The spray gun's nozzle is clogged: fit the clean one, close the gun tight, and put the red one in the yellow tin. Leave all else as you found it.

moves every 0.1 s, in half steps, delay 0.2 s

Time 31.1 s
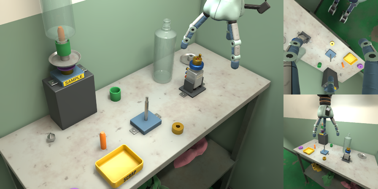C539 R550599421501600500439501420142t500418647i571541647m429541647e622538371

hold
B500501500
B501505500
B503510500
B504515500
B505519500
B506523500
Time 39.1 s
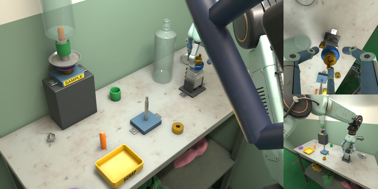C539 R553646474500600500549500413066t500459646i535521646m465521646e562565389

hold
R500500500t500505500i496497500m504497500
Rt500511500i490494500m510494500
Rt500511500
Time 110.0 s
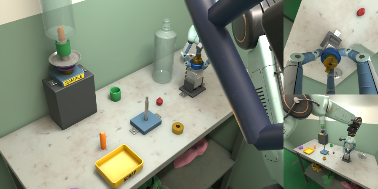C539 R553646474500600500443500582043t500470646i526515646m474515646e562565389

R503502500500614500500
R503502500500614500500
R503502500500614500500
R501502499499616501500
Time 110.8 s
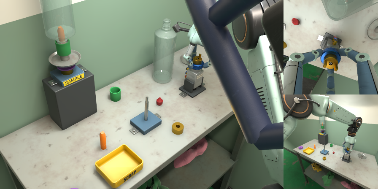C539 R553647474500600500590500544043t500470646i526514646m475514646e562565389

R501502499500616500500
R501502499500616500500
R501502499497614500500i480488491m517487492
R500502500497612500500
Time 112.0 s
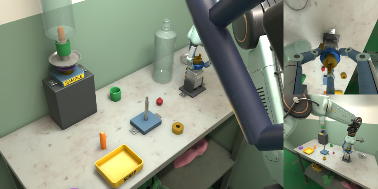C539 R553647474500600500536500407049t500467646i528515646m472515646e562565389

R500498500500414500500i502501500m499502500
R500498500501394499500t500499500i502501500m499502500
R499500501500386500500i502502500m499502500
R500500500500386500500
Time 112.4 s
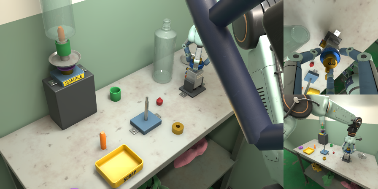C539 R553647474500600500578500437052t500465646i530516646m470516646e562565389

R501500501500386500500m499501500
R500500500501386501500
R500500500501384501500
R500500500500384500500
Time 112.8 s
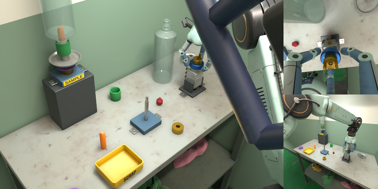C539 R553647474500600500598500518056t500464647i531518646m469518647e562565389

R500500500501384499500
R500500500500386500500
R500500500500388500500
R500500500500386500500
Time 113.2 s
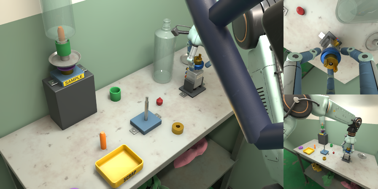C539 R553647474500600500550500587056t500464647i531518646m469518647e562565389

R500500500500386500500
R500500500500384500500
R500500500500386500500
R500500500501386499500
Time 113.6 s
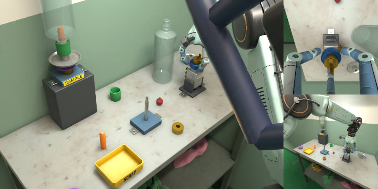C539 R553647474500600500467500594056t500464647i531518646m469518647e562565389

R500500500503386500500
R500500500500386500500
R500500500500386500500
R500500500500384500500
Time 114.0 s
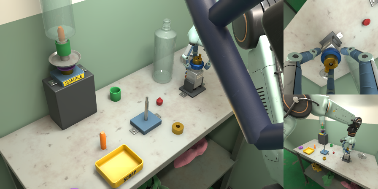C539 R553647474500600500404500527056t500464647i531518646m469518647e562565389

R500500500500386500500
R500500500501388499500
R500500500501386499500
R500500500500390500500
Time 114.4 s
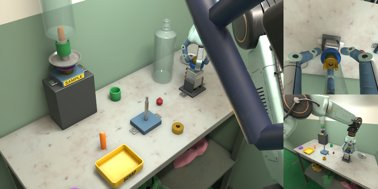C539 R553647474500600500412500453056t500464647i531518646m469518647e562565389

R500500500500404500500
R500500500500424500500t500505500i496498500m504498500
R500500500500452500500
R500500500500476500500t500505500m504498500
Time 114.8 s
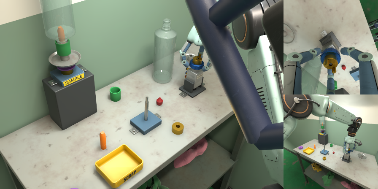C539 R553647474500600500469500405056t500464647i531518646m469518647e562565389

Rt500501500i496498500m504498500
R500500500500498500500t500501500i499500500m501499500
Rt500510496i489494496m512493495
Rt500519493i479488491m523487490
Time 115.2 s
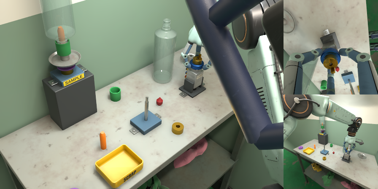C539 R553647474500600500485500401047t500468647i527516646m472516647e562565389

Rt500522491i476486488m526485487
R499500499500506500500t500520492i478487489m525486488
R499500499500516500500t500519493i480487490m523486489
R499500499500536500500t500518494i480489491m522487490
R500500500500560500500t500517493i480490491m520487490
R500500500500586500500t500517494i481490492m519487491
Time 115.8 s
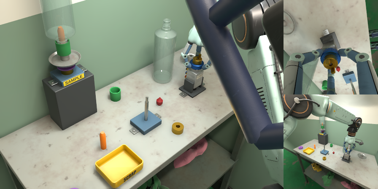C539 R553647474500600500480500402043t500470646i525514645m474516646e562565389

R500500500500604500500t500516494i482491492
R500500500500612500500m518487491
R500500500500614500500t500515494
R500500500499616501500
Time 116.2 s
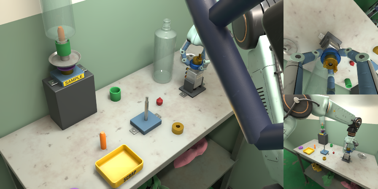C539 R553647474500600500428500431043t500470646i525514646m474516646e562565389

R500500500499614501500
R500500500500614500500
R500500500500614500500
R503500500500616500500
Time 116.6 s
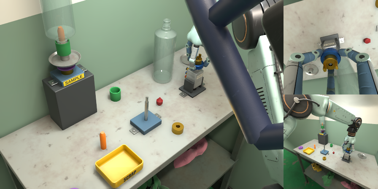C539 R553647474500600500401500510043t500470646i525514646m474516646e562565389

R503500500499614501500
R501500499499614501500
R501500499500614500500t500516494i480490491m519485490
R501500499500616500500
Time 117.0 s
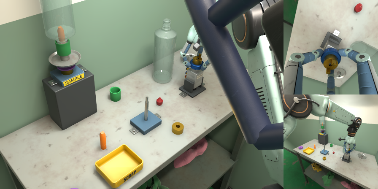C539 R553647474500600500452500588043t500471646i526515646m474516646e562565389

R501500499499616501500
R503500500499616501500
R501500499499614499500
R501500499499616499500
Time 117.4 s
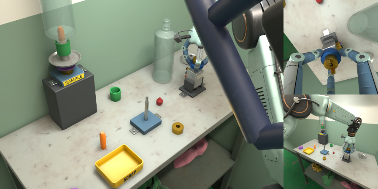C539 R552647474500600500535500594043t500471646i526515646m474516646e562565389

R501500499500614500500
R501500499500614500500
R501500499500614500500
R501500499499612501500
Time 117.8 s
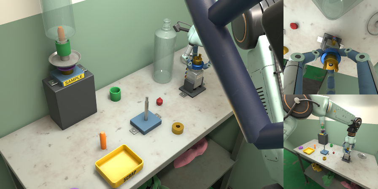C539 R553647474500600500590500544043t500470646i526514646m474515646e562565389

R501500499499614501500
R501500499500616500500
R500500497500612500500
R500500497500594500500
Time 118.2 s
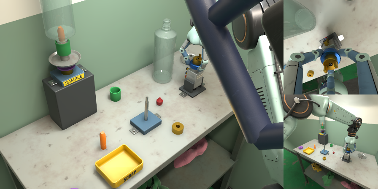C539 R553647474500600500592500461043t500470646i525514645m474515646e562565389

R500500500500574500500t500513495i485493494m515489493
R500500500500548500500t500505499i495498499m505496499
R500500500500524500500t500499500i501500500m499501500
R500500500500504500500t500497500i503502500m498502500
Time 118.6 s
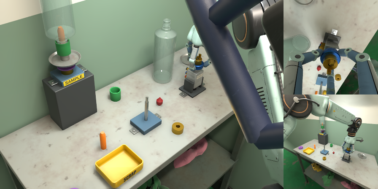C539 R553647474500600501540500408044t500470646i525514645m474515646e562565389

R500500500500488500500t500497500i503502500m497502500
R500500500500464500500m498501500
R500500500500440500500
R500500500500414500500t500499500i502501500
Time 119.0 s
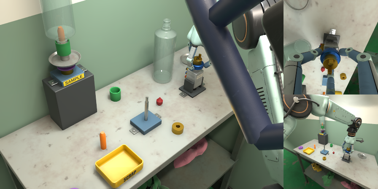C539 R553647474500600501538500408049t500467646i528516646m471517646e562565389

R500500500500394500500t500498500i502501501m499501500
R500500500500388500500i502501501
R500500500500386500500i501501501m499501500
R500500500500386500500
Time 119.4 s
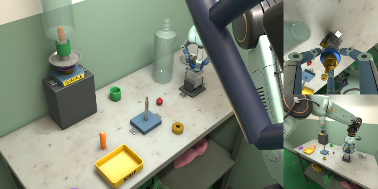C539 R553647474500600500589500455054t500465646i530517646m470517646e562565389

R500500500501384499500
R500500500501386499500
R499500499500386500500
R500500500500386500500
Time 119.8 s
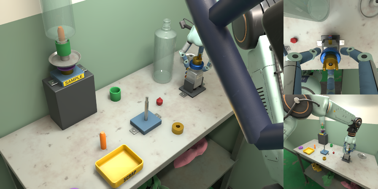C539 R553647474500600500592500539055t500464646i531518647m469518646e562565389

R500500500500384500500
R500500500500386500500
R500500500500388500500
R500500500500386500500
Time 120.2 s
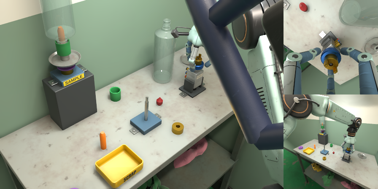C539 R553647474500600500540500592055t500464646i531518647m469518646e562565389

R500500500500386500500
R500500500500386500500
R500500500500386500500
R500500500500386500500
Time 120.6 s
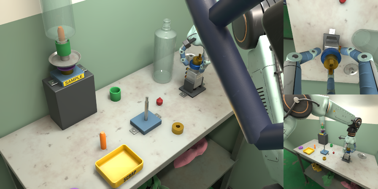C539 R553647474500600500457500590055t500464646i531518647m469518646e562565389

R500500500500384500500
R500500500501386499500
R500500500501388499500
R500500500500386500500
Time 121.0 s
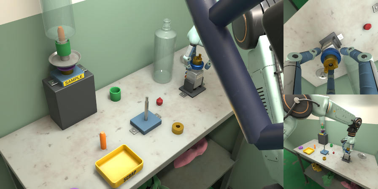C539 R553647474500600500401500516055t500464646i531518647m469518646e562565389

R500500500500384500500
R500500500500386500500
R500500500500388500500
R500500500501404501500
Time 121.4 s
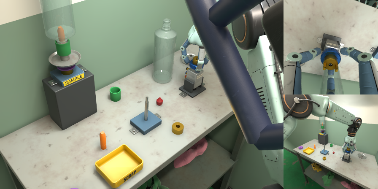C539 R553647474500600500417500444055t500464646i531518647m469518646e562565389

R500500500501426501500t500505500i495497500m504497500
R500500500500452500500
R500500500500476500500
R500500500500490500500t500504500i497498500m504498500
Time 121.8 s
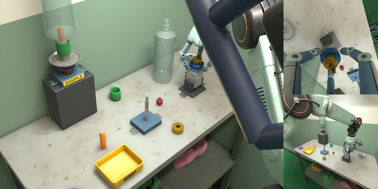C539 R553647474500600500474500403054t500465646i530517647m470518646e562565389

Rt500508498i489494496m510495497
Rt500516494i479488490m521489491
Rt500520491i475485486m525486487
Rt500516494i479488490m522489490
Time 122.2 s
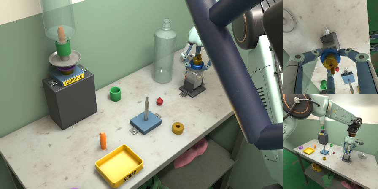C539 R553647474500600500485500401044t500470646i525515646m473515646e562565389

R500498500500506500500t500515494i480489491m520490491
R501498499500516500500i481489491
R501498499500536500500
R501498499500560500500
R500498500500586500500
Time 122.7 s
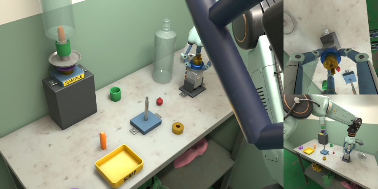C539 R553647474500600500480500402043t500470646i525514646m474515646e562565389

R500498500500606500500
R501498499499614499500
R501498499499614499500
R500498500500614500500
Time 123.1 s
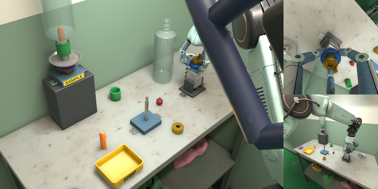C539 R553647474500600500421500439044t500471646i526514646m474515646e562565389

R501498499500616500500i479490491m520488491
R501498499499614501500
R500498500499614501500
R501498499500614500500
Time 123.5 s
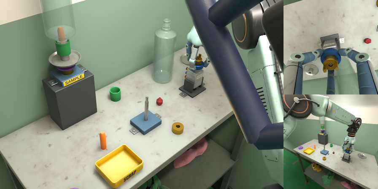C539 R553647474500600500401500510043t500471646i526514646m474516646e562565389

R501498499500614500500
R500498500500612500500
R501498499499614501500
R501498499499616501500
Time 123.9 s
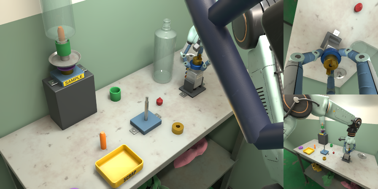C539 R553647474500600500443500582044t500471646i526515646m474516646e562565389

R501500499500614500500
R501498499500614500500
R501498499499616501500
R503500500499614501500
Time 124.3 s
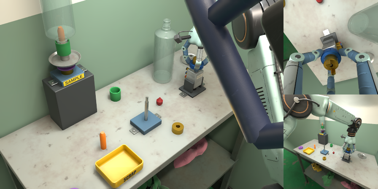C539 R553648474500600500525500597044t500471646i526515646m474516646e562565389

R501498499499614501500
R501498499500616500500
R501498499499616499500i477490490
R501498499499614501500
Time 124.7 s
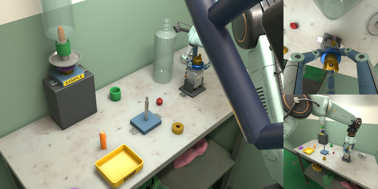C539 R553648474500600500594500534044t500470646i526514646m474515646e562565389

R501500499499616501500
R501498499500614500500
R501498499500610500500
R501498499500598500500
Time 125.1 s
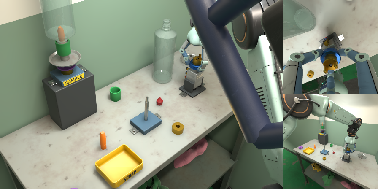C539 R553648474500600500587500451043t500470646i526514646m474515646e562565389

R501498499500576500500t500512496i483493493m515492494
R500498500500548500500t500504499i494498498m506497498
R500498500500522500500t500499500i501500500m499501500
R500500500500504500500t500497500i503502500m498502500
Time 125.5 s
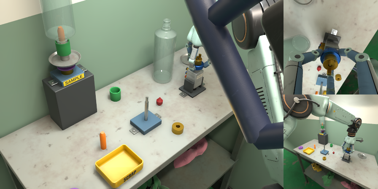C539 R553648474500600500543500410044t500470646i526514646m474514646e562565389

R501500499500488500500t500497500i503502500m497502500
R501500499500464500500
R500500500500438500500
R499500501500412500500
